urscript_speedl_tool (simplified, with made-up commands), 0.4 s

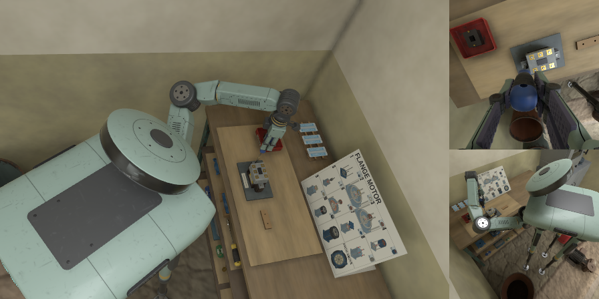R 379 1099 747, 0 100 1, -7 1 -100, 31. Base. Camera 1341, 16 83 53, 98 -19 0

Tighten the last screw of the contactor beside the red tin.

speedl(in_tool([0.003, 0.009, 0.000, 0.00, 0.00, 2.21]), a=5)
rq_move(209)
set_base([0.000, 0.000, 0.000])
